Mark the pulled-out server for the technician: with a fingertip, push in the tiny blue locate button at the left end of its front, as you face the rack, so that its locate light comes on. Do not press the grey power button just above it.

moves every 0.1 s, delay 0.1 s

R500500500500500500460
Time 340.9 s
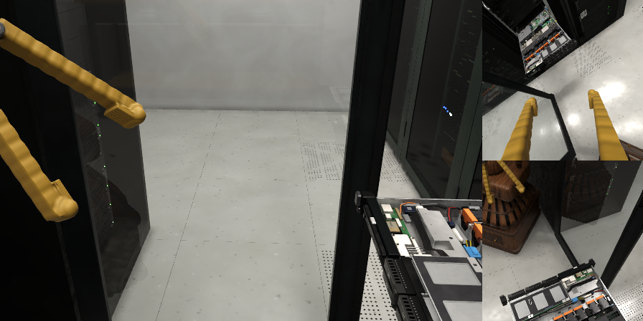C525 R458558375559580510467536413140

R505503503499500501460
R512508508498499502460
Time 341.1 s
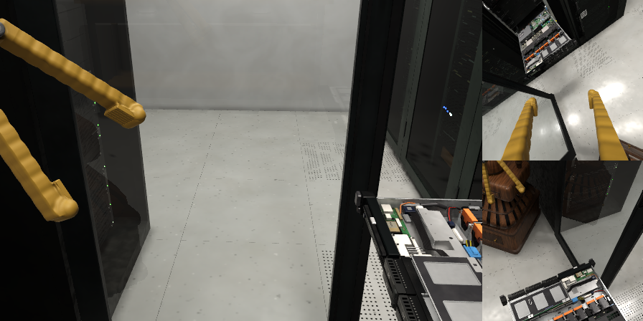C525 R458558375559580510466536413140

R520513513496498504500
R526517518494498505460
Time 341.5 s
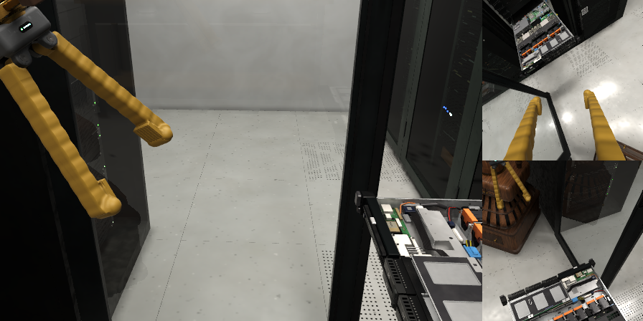C525 R469566383553584504466526409109

R531520524492498501460
R527516521494498500460
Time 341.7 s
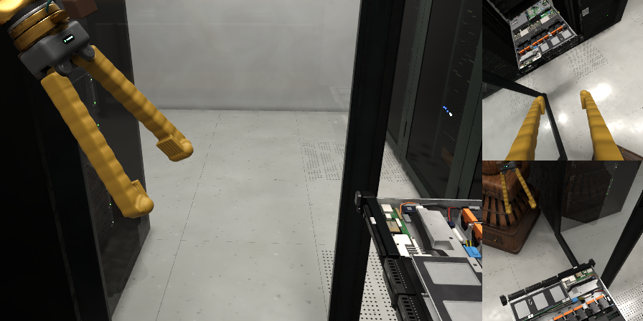C525 R474570387553585500467521408095

R524512519495498499460
R524512519495498498460
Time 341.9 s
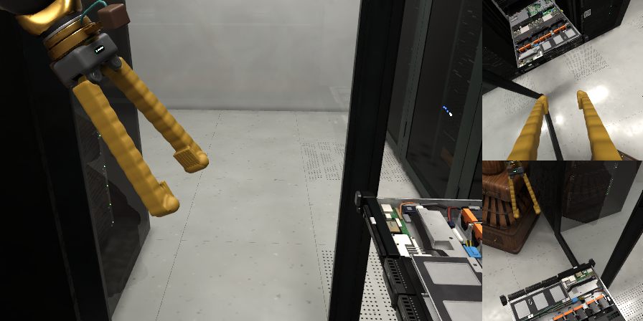C525 R480574391552585496468516407077

R530517523495498497460
R536521528495497495460
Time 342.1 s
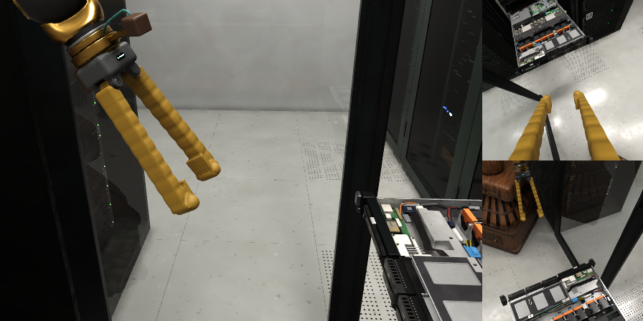C525 R487579397554584493469511406055

R538523531494496495460
R538523532494496495460
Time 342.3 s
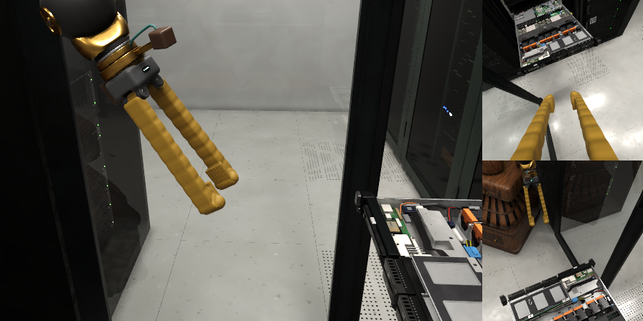C525 R495585403557582490472508404037

R539524531494496494463
R539524529494496494500
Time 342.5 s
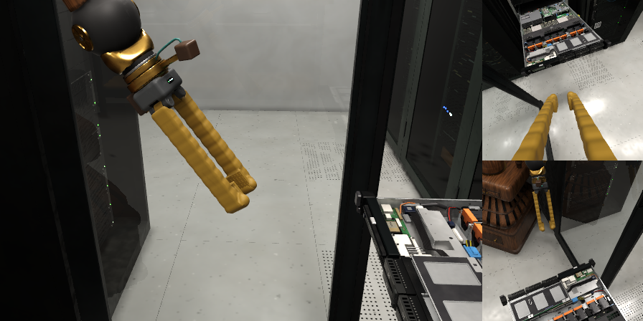C525 R504590410560579488475504403019

R539525528495495493500
R541525526495495493500
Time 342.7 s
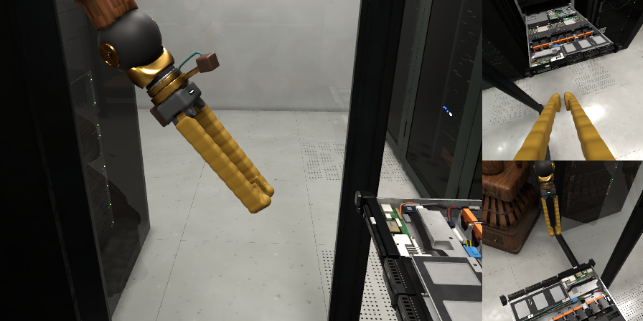C525 R512596416564576486478501402001

R542525524495495493500
R542524522495495494500
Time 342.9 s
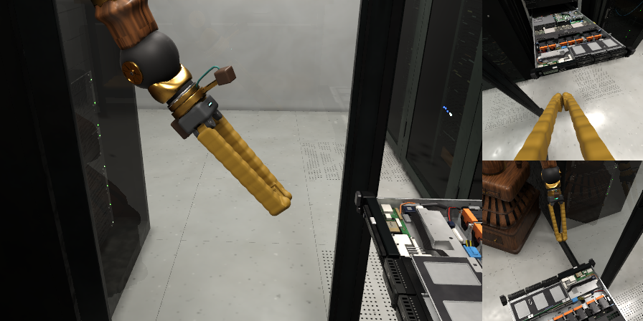C525 R522601422567572485481497402000

R540522519495496494500
R538520514496496495500
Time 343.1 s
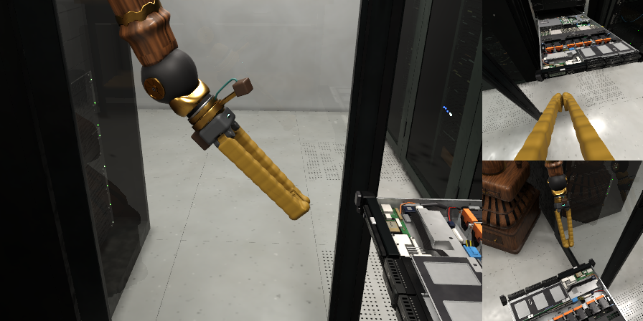C525 R528605426569570485483495402000

R533517509497497495500
R528513506497498496500
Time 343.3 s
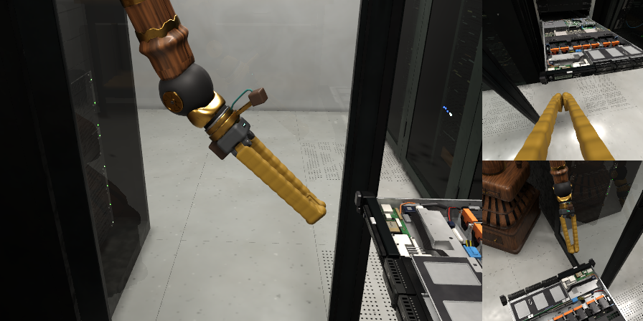C525 R538611429573567484486492401000

R523510504498498497500
R517508502499499498500
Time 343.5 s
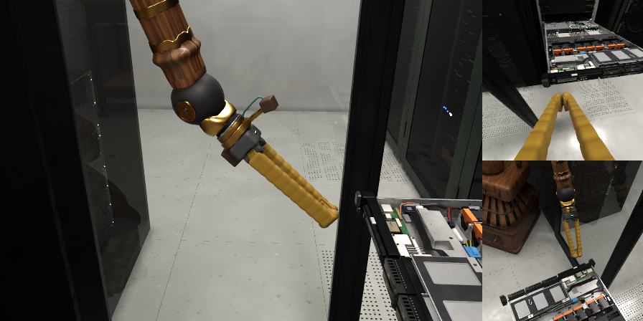C525 R542613430574566484487491401000

R511504501
R506503500
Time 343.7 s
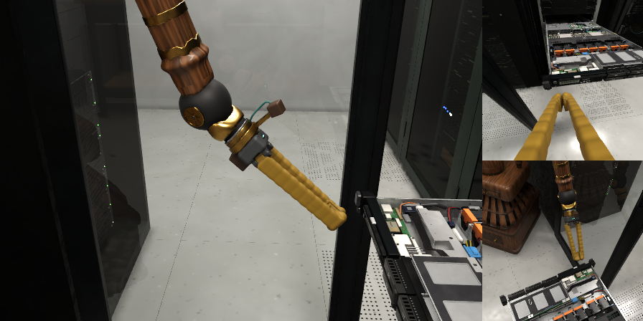C525 R546614430574565484487490401000

R504501500
R502500500
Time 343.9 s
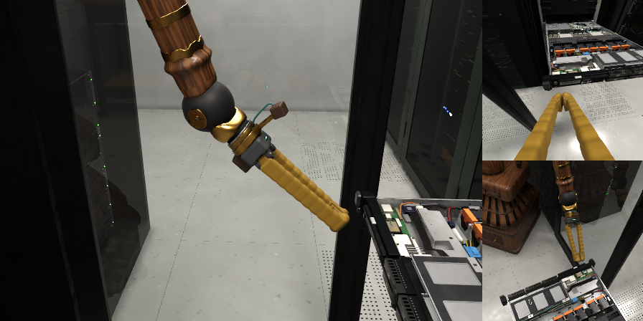C525 R547615430575565484487490401000

R501500500
hold
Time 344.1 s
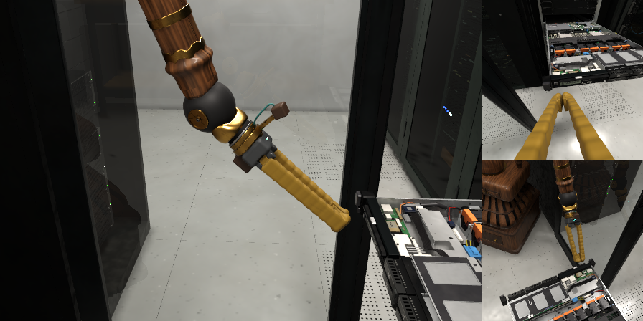C525 R547615430575564484487490401000

R500499500
hold
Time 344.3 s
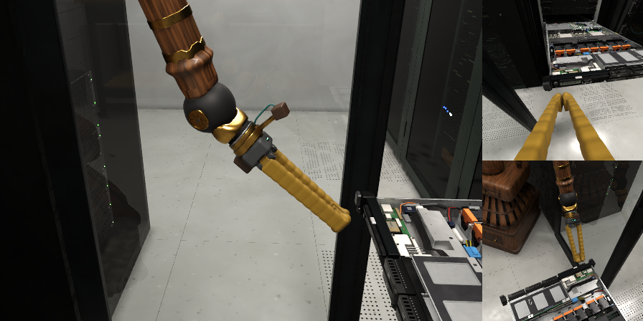C525 R547615430575564484487490401000

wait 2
R501500500
R503500500
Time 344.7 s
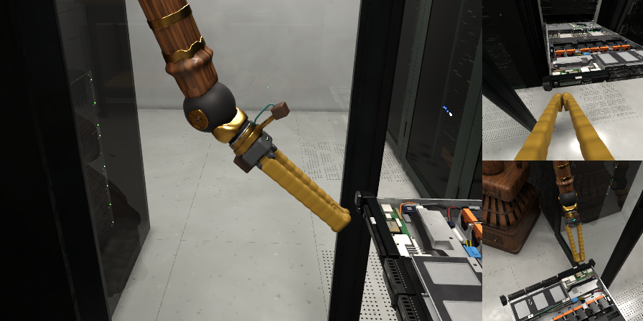C525 R547615430575564484487490401000

R504500500
R505501500
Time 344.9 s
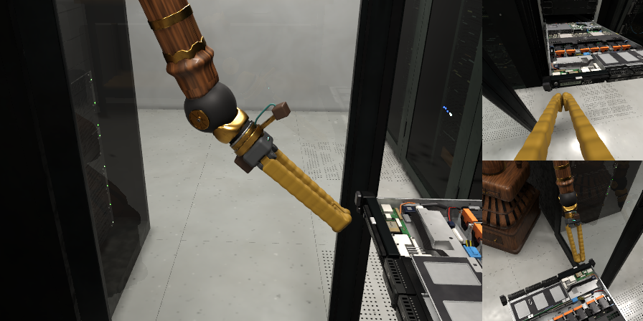C525 R548615430575564484487490401000

R505501499
R504500499
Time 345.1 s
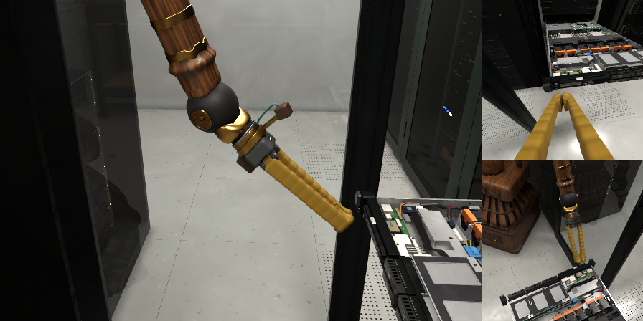C525 R549615430575564484487490401000

R504500500
R505500500
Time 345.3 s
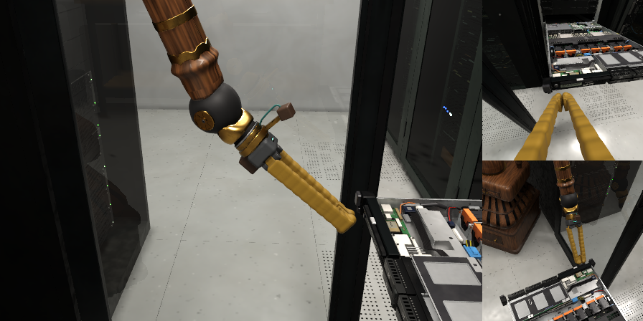C525 R550615430575565484487490401000

R505500499500500499500
R505499499
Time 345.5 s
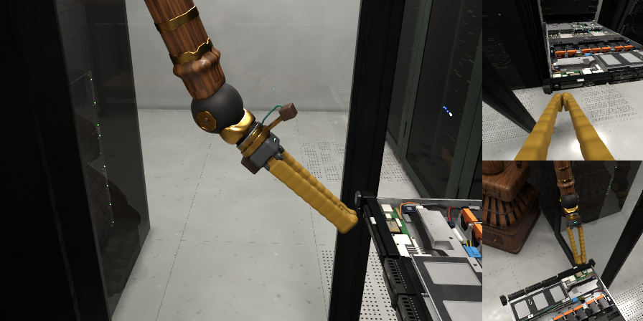C525 R551615430575564484487490401000

R505500500
R504500500
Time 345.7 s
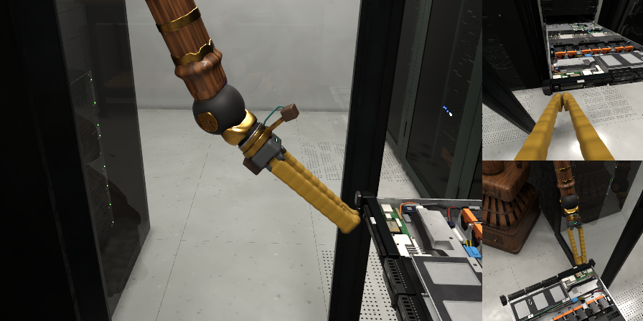C525 R552615430575564484487490401000

R504500499
R504499499
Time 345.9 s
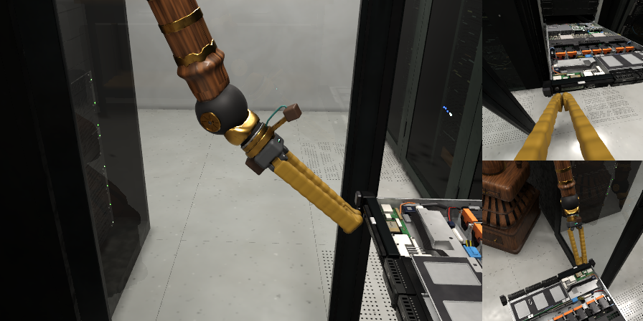C525 R553615430575564484487490401000

R504500500
R504500500
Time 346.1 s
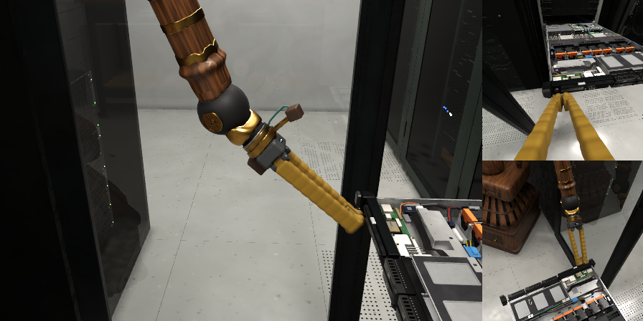C525 R554615430575564484487490401000

R504500500
R504499500
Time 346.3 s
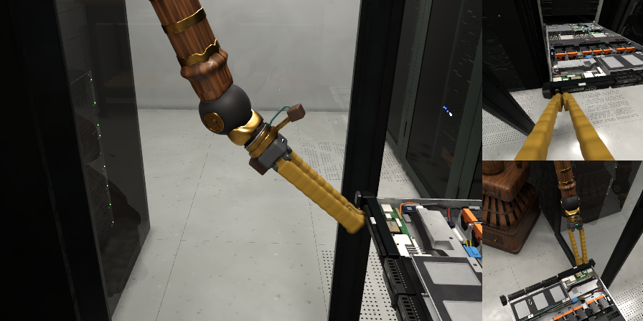C525 R555615430575564484487490401000

R500500500
hold
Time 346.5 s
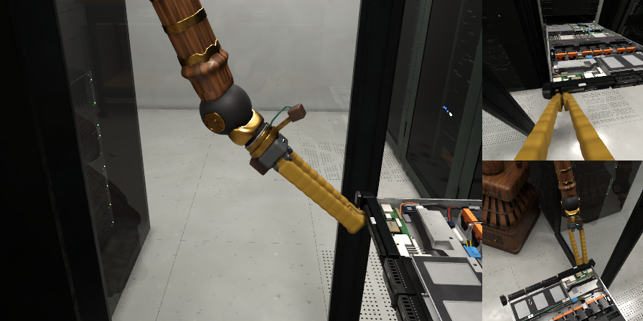C525 R555615430575564484487490401000

hold
hold
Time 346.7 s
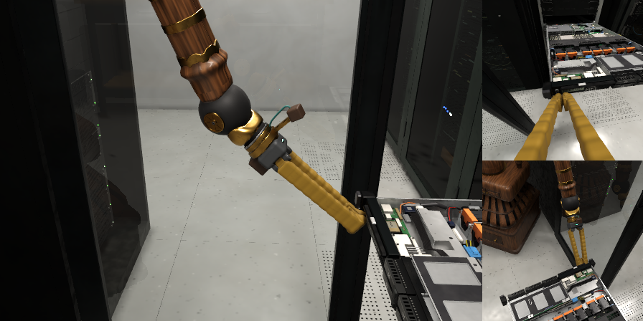C525 R554615430575564484487490401000

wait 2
R496499500
R490499500500500500540
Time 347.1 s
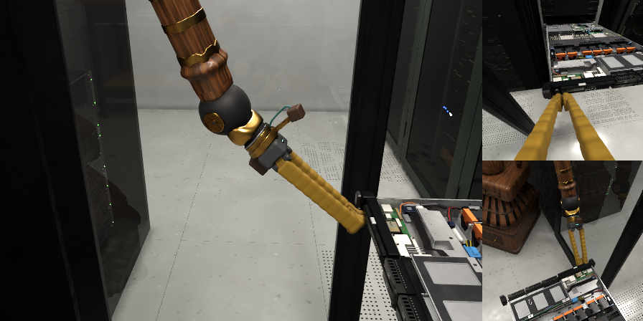C525 R554615430575564484487491401000

R483499500500500500540
R477498501500500500540
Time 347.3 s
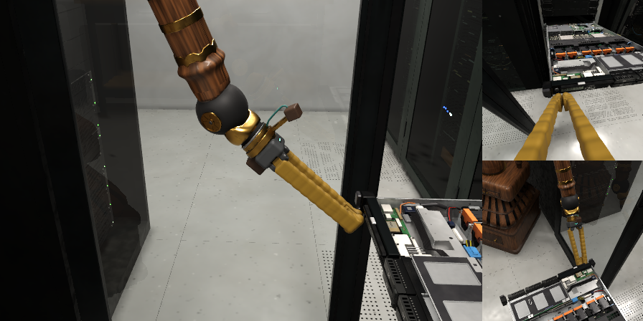C525 R552615430575564484487491401000

R471496500500500501540
R467494499500500501540
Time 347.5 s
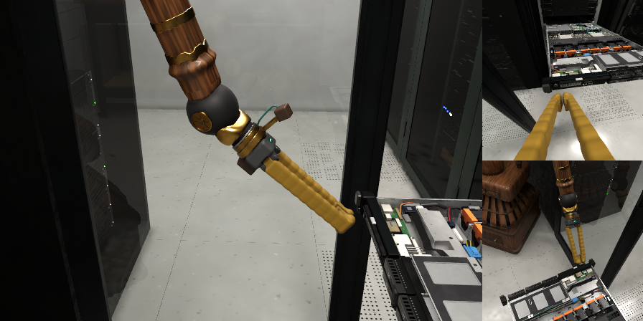C525 R548615430575564484487491401006

R466492498500500500540
R467491498500500500540
